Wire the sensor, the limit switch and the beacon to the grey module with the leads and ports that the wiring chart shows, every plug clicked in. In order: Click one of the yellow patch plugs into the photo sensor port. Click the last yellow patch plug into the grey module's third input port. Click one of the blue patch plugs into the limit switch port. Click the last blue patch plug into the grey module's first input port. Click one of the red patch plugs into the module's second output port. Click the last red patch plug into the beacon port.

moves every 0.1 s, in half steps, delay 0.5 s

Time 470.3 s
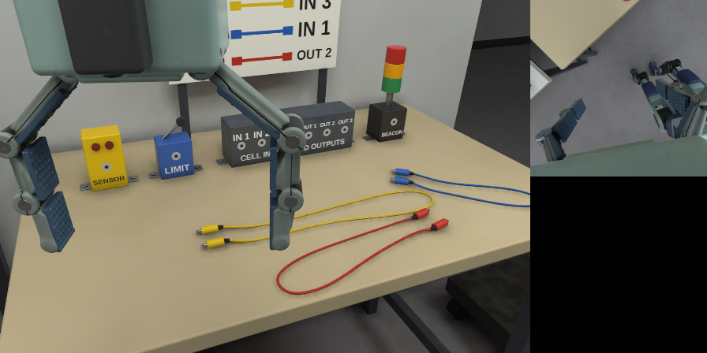C529 R486543310503600498600497500138e538425263

hold
B503499503
B512497509
B525495518
B536493527
B546491534
B554490540
B559490543
B563489546
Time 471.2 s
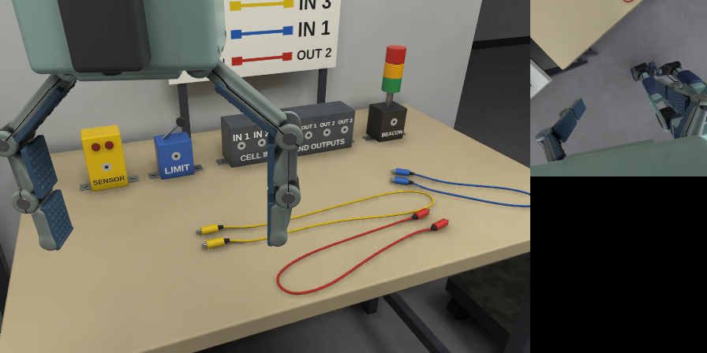C529 R485543311503600499600497501138e538425265

B563489547
B559489545
B556490542
B549491537
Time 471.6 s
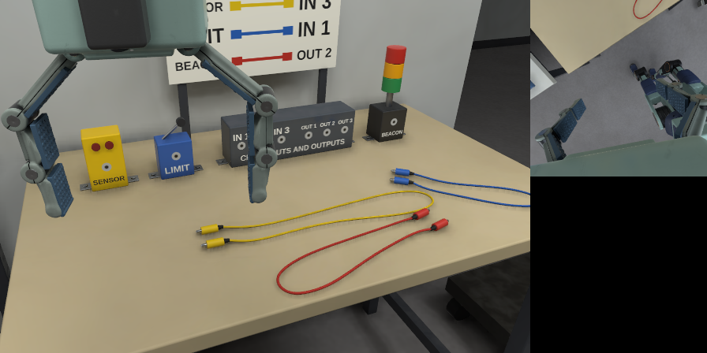C529 R481543324504600499599497512138e539425281

B540493530
B528495521
B517496513
hold
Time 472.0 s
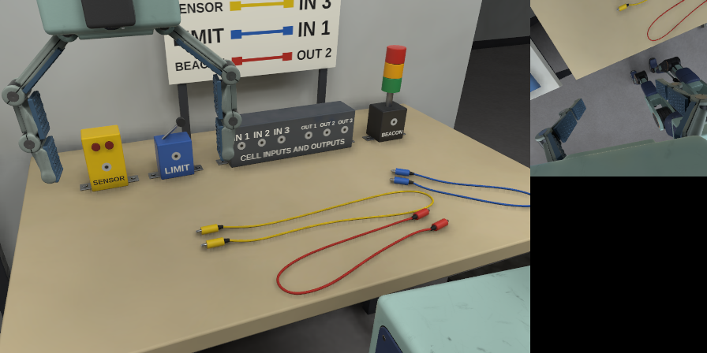C529 R473543339504600500596496526138e537425305

hold
hold
hold
hold
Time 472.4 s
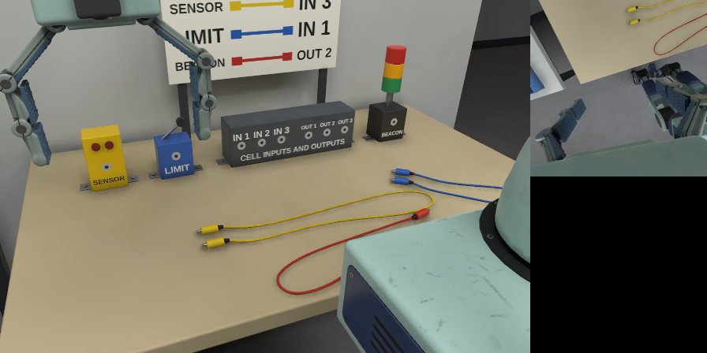C529 R468544348504600500594496534138e533425321

hold
R503514518502486502460
R508528538504468502460
R511540557506456504460
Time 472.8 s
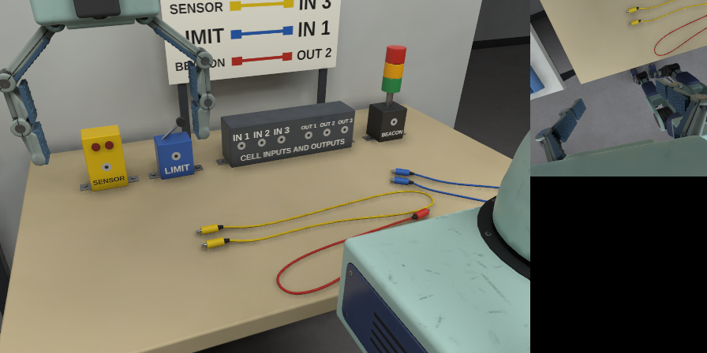C529 R468543348504600500594497534138e533425322

R513546565506448506460
R514552575508440508460
R516556581508436508460
R516556581506436510460
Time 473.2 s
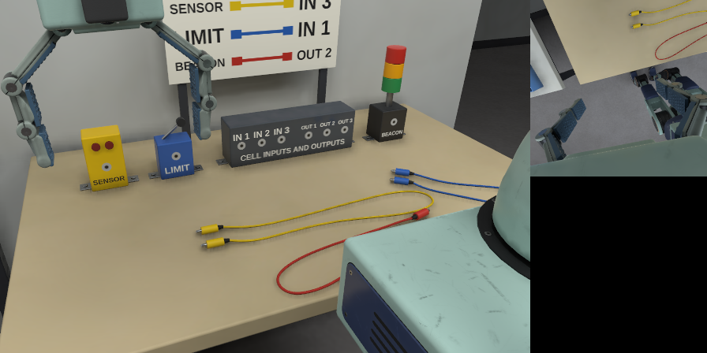C529 R468545351503600501591497541136e533425323

R516558581505434512460
R514558581505434512469
R516560581503434512500
R514562579501434514500
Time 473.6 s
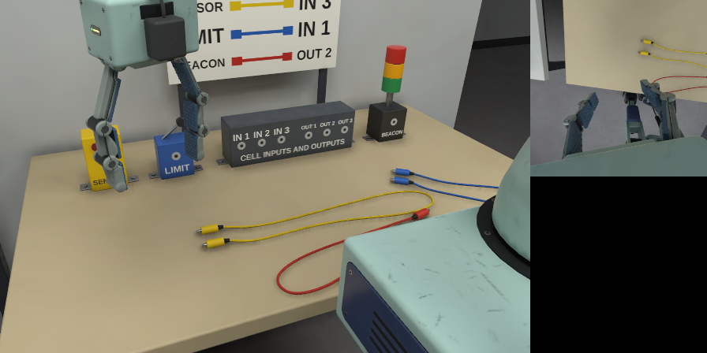C529 R471556366497600505566498575084e530427328

R515560573501436514500
R513556563499444514500
R509550553499452512500
R506540540500468508500
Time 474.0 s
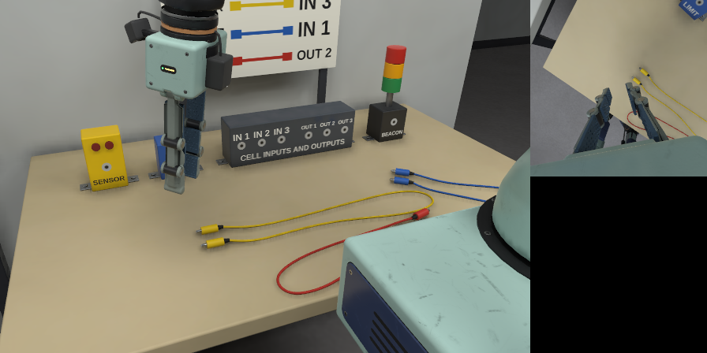C529 R475569383486599503522500598032e528431344

R505530528500482504500
R503518514
hold
hold
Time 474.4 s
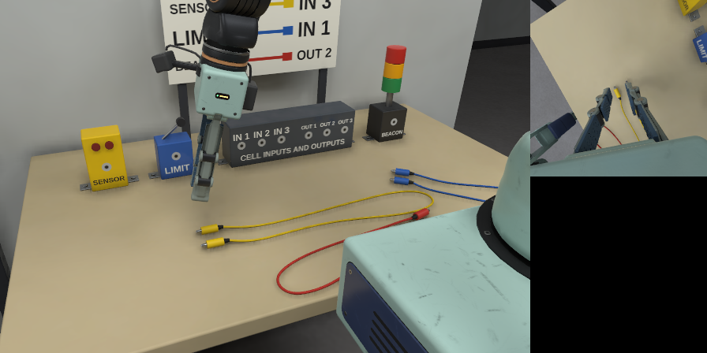C529 R478582398477597494478501597032e535443368

hold
R504514502
R508530502
R510540502
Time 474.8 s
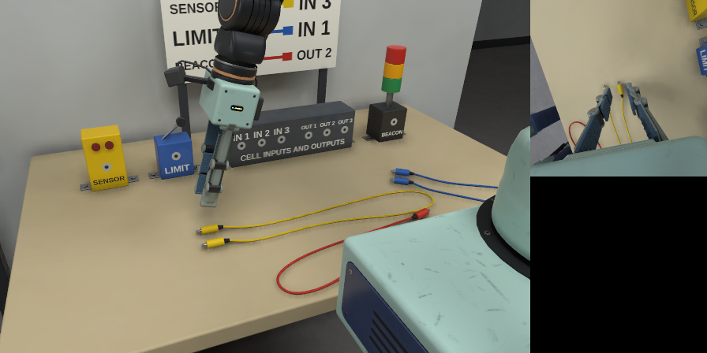C529 R478588403476596490465501594032e539451379

R510540502502498500500
R508536502
R506532500
R504524500
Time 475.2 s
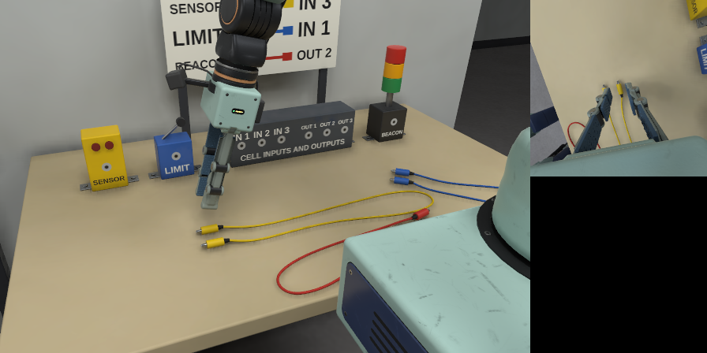C529 R479590404476597491466500594032e539451379

R502518502
hold
hold
hold
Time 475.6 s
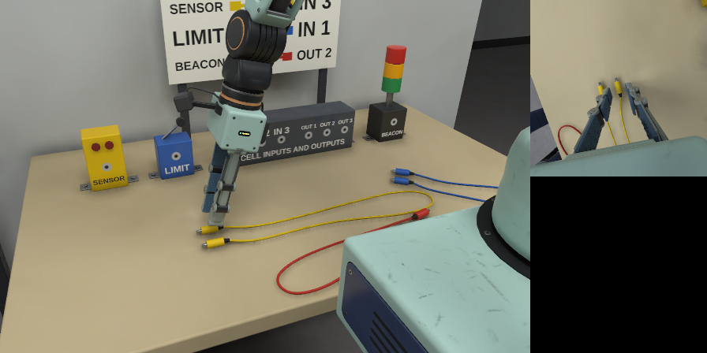C529 R481599404476597491465500594032e538457384

R500500498
hold
R498502500
R496506500
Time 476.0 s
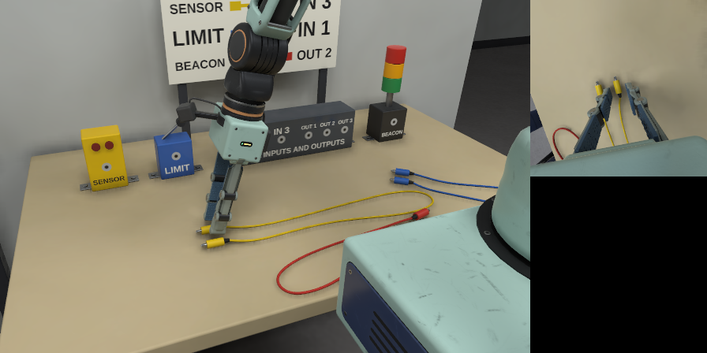C529 R481602404476597491465500594032e537459386

R496506498
R494506498
R494506498
R494506500
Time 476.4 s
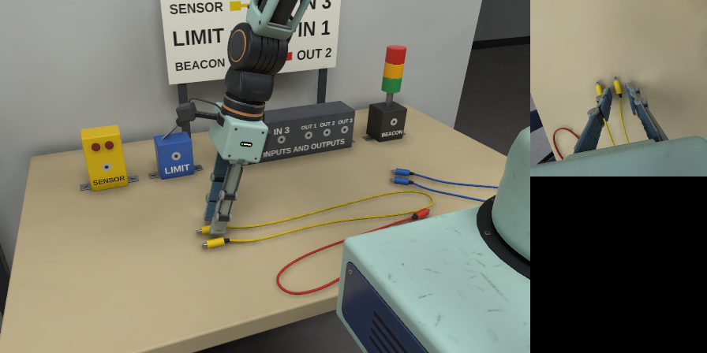C529 R481602404476597491465500594032e537459385

R496506500
R496506498
R500500500
hold
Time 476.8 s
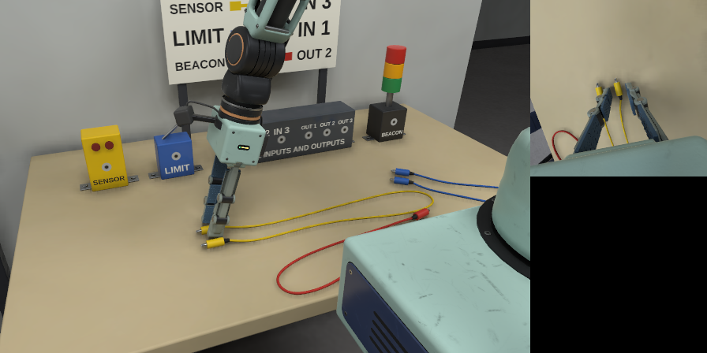C529 R480603404476597491465500594032e536460386

hold
R500500498
hold
hold
R500500500500500500468
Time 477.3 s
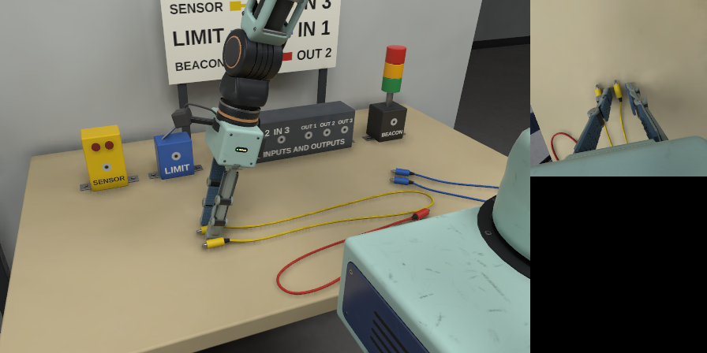C529 R480604404476597491465500594032e535461386

hold
hold
hold
hold
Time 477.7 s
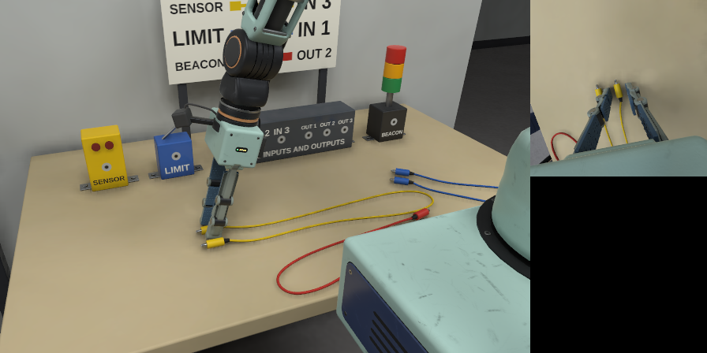C529 R480604404476597491465500594032e535461386

hold
hold
R500482498500502500500
R500460498500504500500
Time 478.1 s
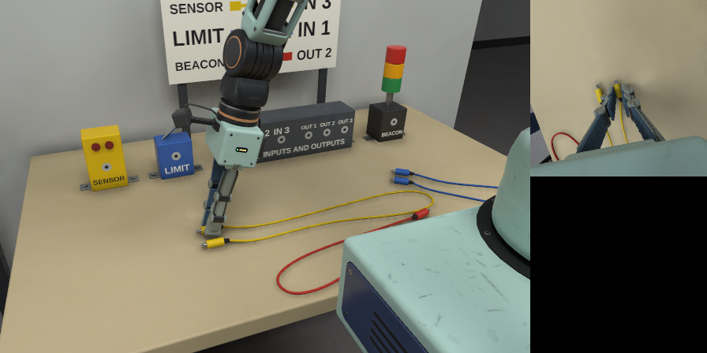C529 R480604404476597491465500594013e535461386

R496440502500520500500
R488430503498542500500
R466432504498556500500
R441442509498562498500
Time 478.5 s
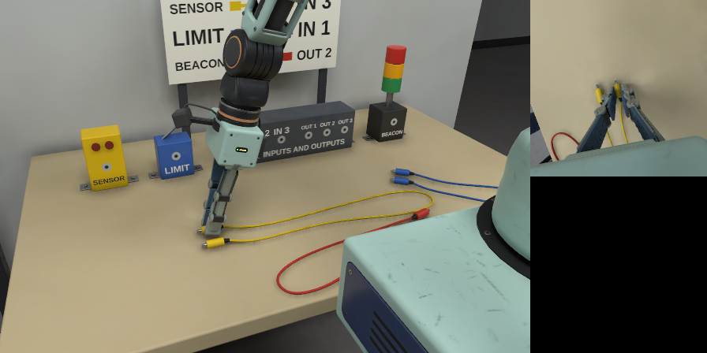C529 R480604403476597491465500594012e535461386

R421462512500564498500
R409482514500566500500
R407496516500566500500
R407502516500566500500
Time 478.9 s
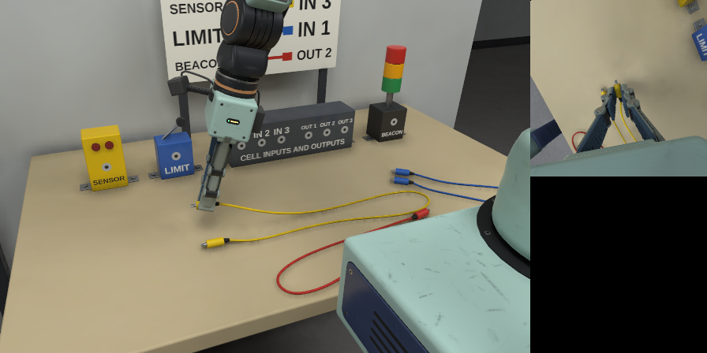C529 R478590404474596497487500599012e536451379

R407504518502564500500
R409506522502564500500
R416516532502566500500
R426526542502562500500
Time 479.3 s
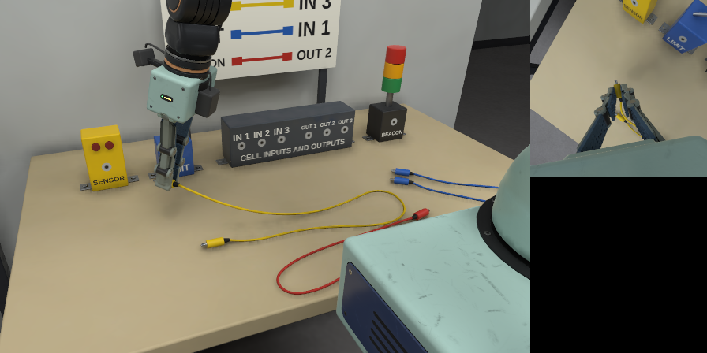C529 R460583407476597508535501594012e521447365

R444532547502548502500
R462534550500534502500
R478530543500518502500
R488524535
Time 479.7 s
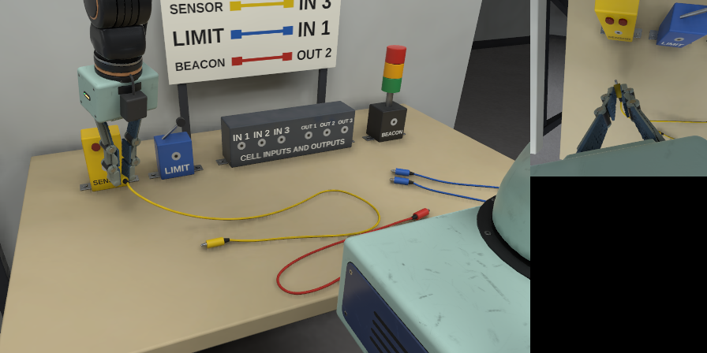C529 R440584411484597519576500565012e499456352

R493514520
R500506508
hold
hold
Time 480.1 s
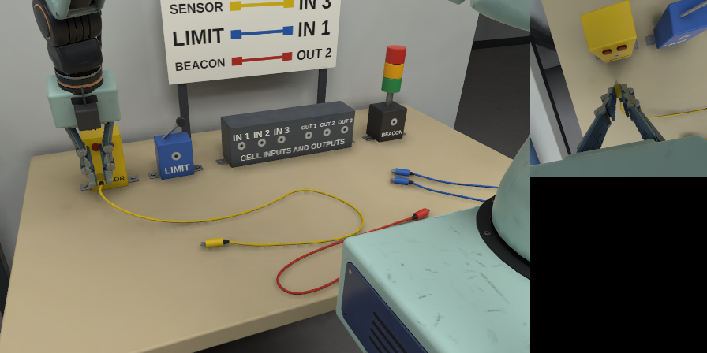C529 R428590422491597523593499537012e485475349

hold
R500500504
R502498508
R506498510
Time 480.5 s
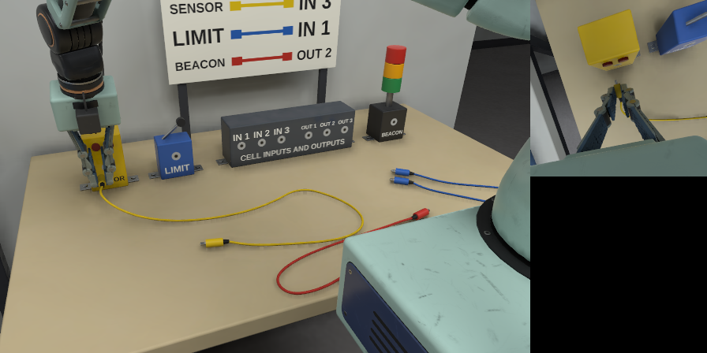C529 R427593425491597524593500537012e484481353

R504500510
R501500512
R501500512
R501498512
R502498510
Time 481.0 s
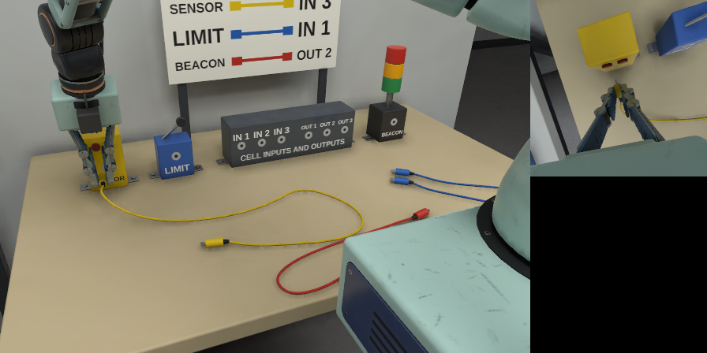C529 R427593426491597524593500537012e484481353

R499500512
R497500512
R495500512
R496500510
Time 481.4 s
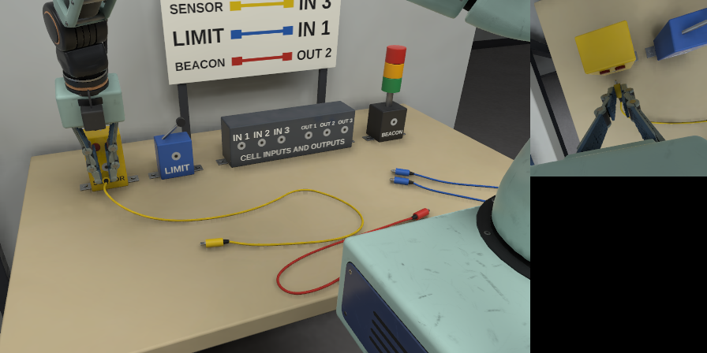C529 R428593429491597524593500537012e485482355

R496500510
R497500512
R493500514502500502500
R493502516
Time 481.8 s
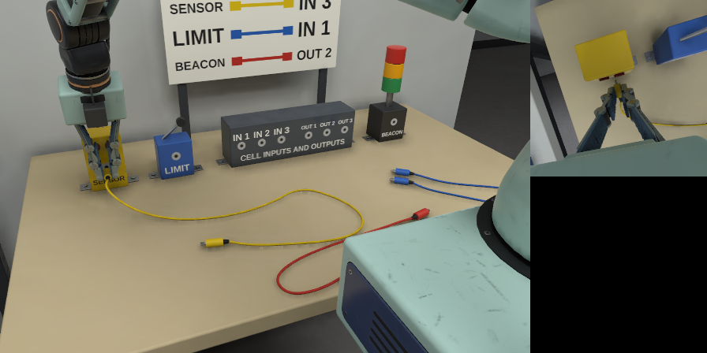C529 R428593431491597524593500537012e485483357

R493500516
R491500518
R491502522
R491500522
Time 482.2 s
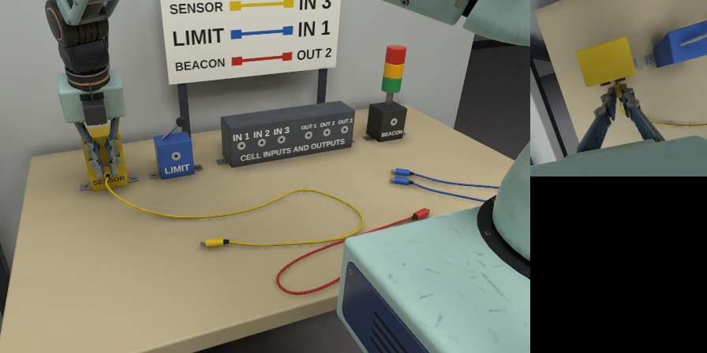C529 R427593433491597523593500537012e485486358

R500502502500500500500
R498502500502500502500
hold
hold
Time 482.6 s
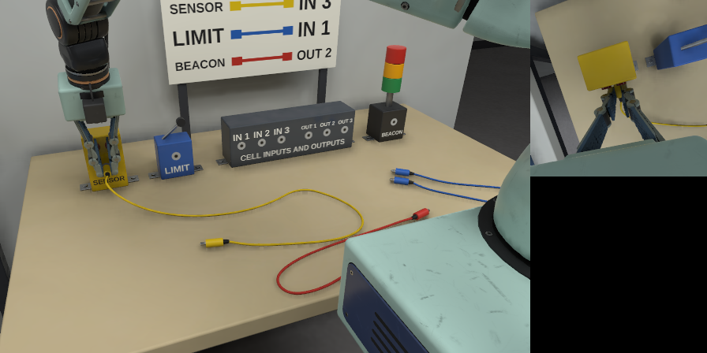C529 R427593434491597523593500536012e485488359

hold
hold
R500500500502500500500
R500500498
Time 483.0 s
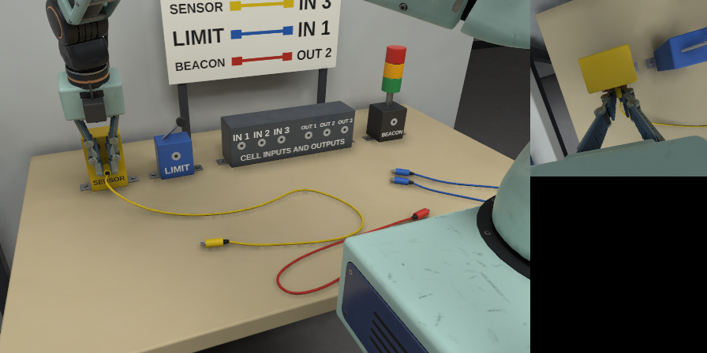C529 R426593435491597523593500536012e486487360

hold
hold
hold
R500500496
hold
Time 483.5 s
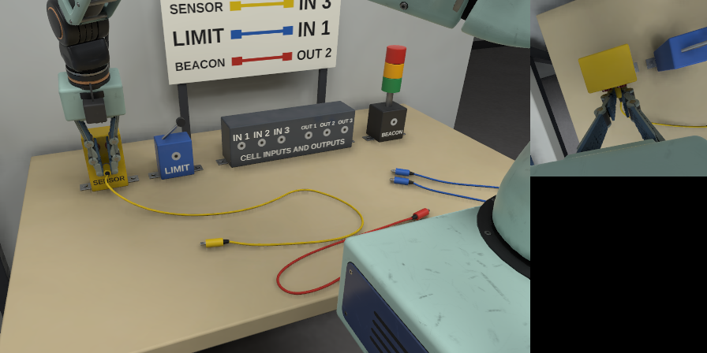C529 R426593435491597524593500536012e485487359

hold
R500500496498500500519
hold
hold
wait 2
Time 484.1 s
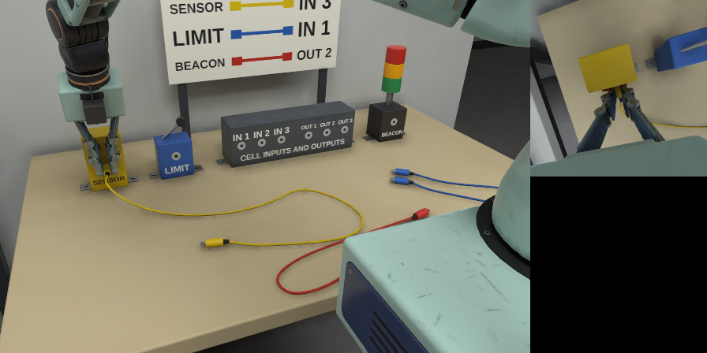C529 R426593435491596525593500536012e485486359

hold
hold
hold
hold
hold
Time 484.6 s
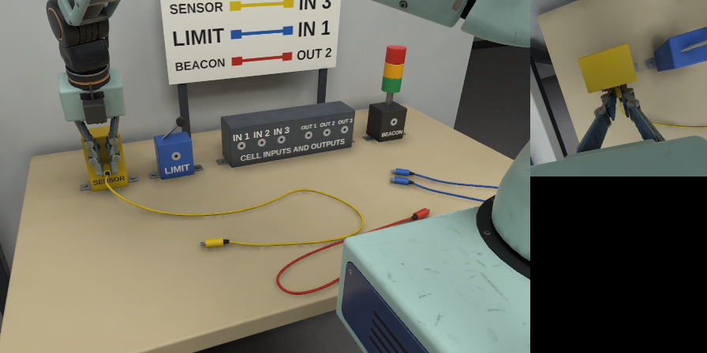C529 R426593435491597524593500536012e485487359

R504490492
R509472480
R520454467500492500500
R534448458500480500500
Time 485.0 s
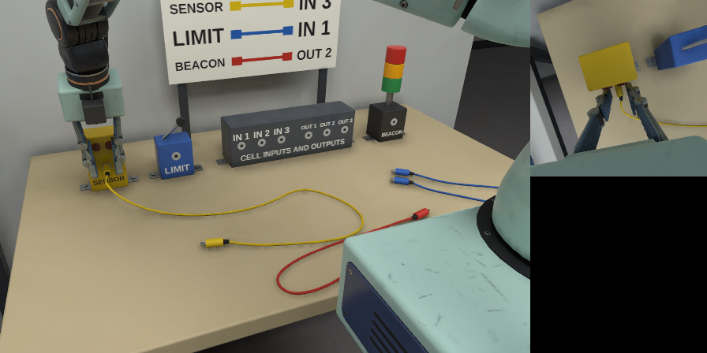C529 R426593434491597524593500536032e485486359

R555454449500464500500
R573470439500446500500
R589486438500436498500
R599500439498430498500
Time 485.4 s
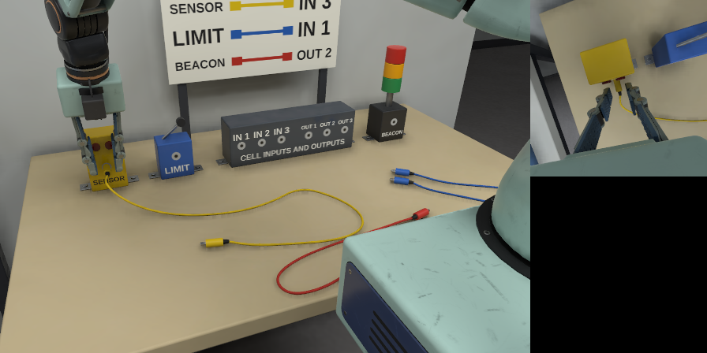C529 R428589431490597524593500537032e486482357

R599508441498430498500
R601510441498430498500
R601514443498430498500
R593522448498434500500
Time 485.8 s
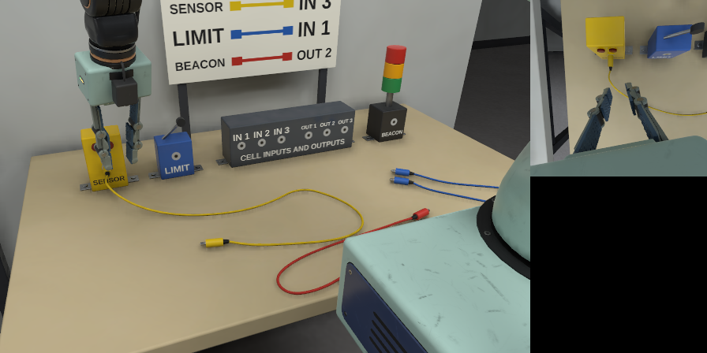C529 R441581419483596520576500565032e496461353

R580534454498440500500
R566542461498448498500
R547542472498462498500
R533536482498478500500
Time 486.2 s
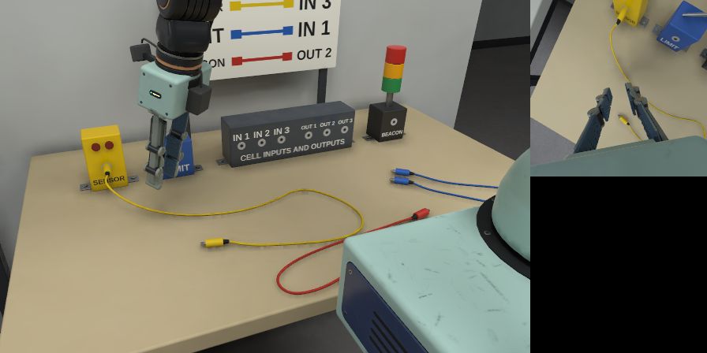C529 R463582406476597509533499594032e517446361

R521526489498488500500
R508512496
hold
hold
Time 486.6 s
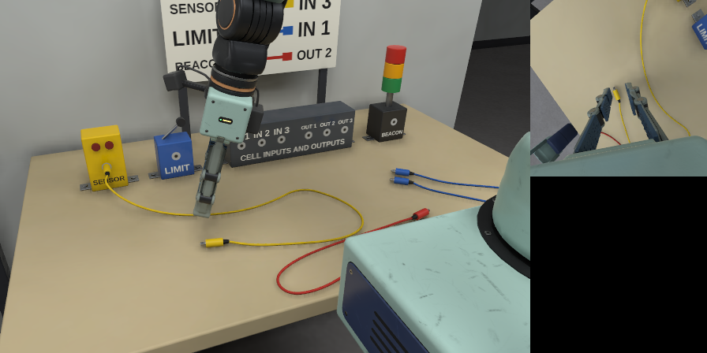C529 R479589396475597498491499600032e534446371

hold
hold
hold
R500500502
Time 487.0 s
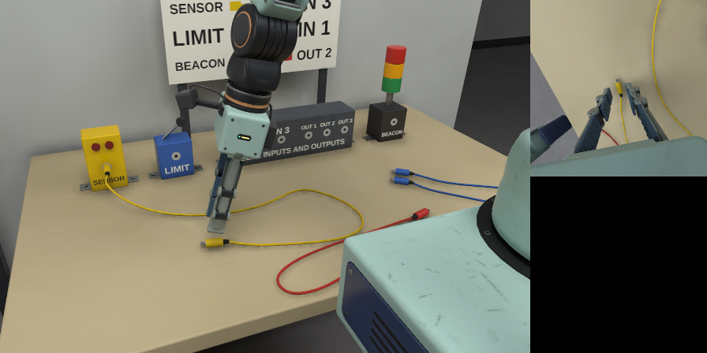C529 R483594394475597495483500598032e537449376

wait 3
R500518498
R500534498
R500540498500498500500
R500534498
R500528498
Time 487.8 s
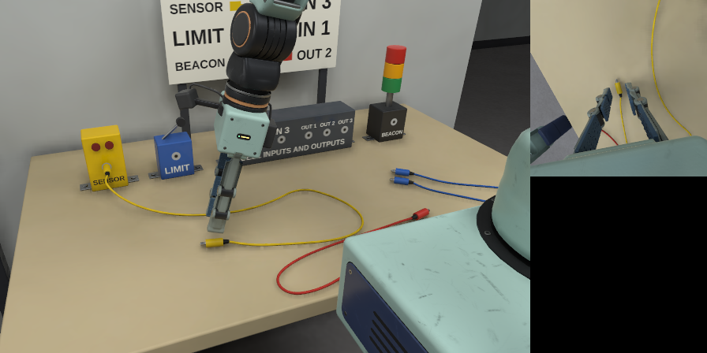C529 R483594395475597495483500599032e537449376

R500522500
hold
R500504500
hold
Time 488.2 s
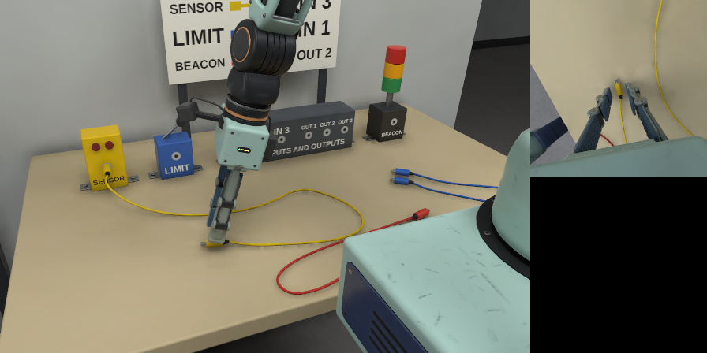C529 R483600394475597495482500598032e535453380

hold
R500504500500500500490
R500504500500500500490
R500504500500500500490
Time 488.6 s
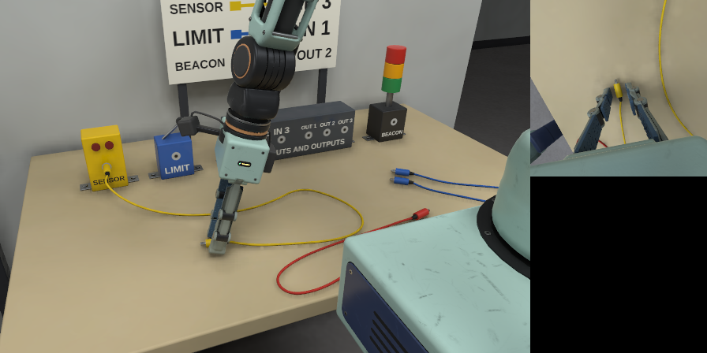C529 R483604394475597495482500598032e534456382

R500504500500500500475
hold
hold
hold
hold
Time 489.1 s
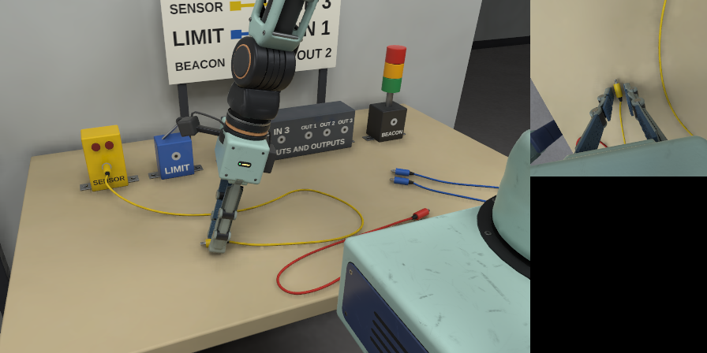C529 R483604394475597495482500598022e534456382

R500488500
R500466500500502500500
R502442504500514500500
R508428510500530500500
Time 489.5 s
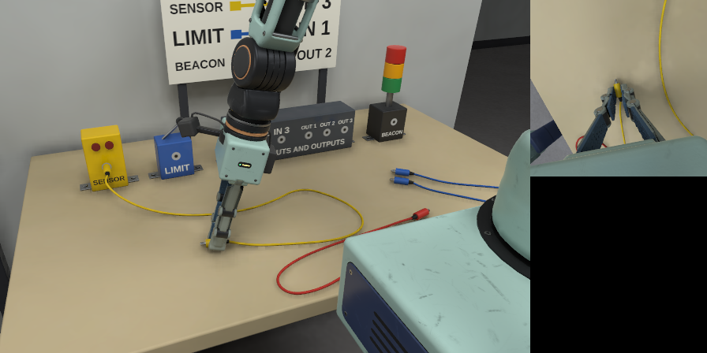C529 R483604394475597495482500598013e534457382

R522426533500542500500
R541438560500552500500
R556460583498558500500
R563484597498558500500
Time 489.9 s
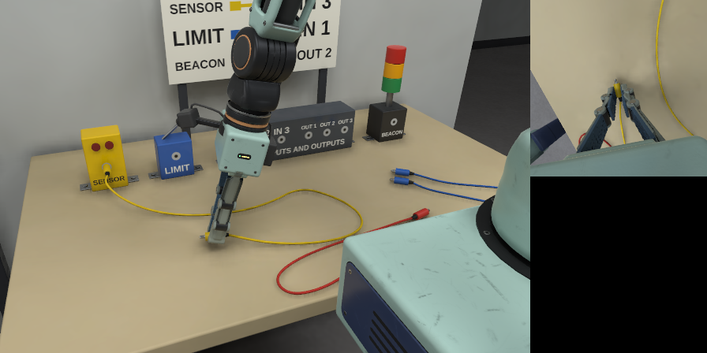C529 R483599394475597496484500599012e535454380

R567498601500558500500
R567502601502560500500e496510510
R565502599502558500500e485514511
R565502599502558498500e481518515
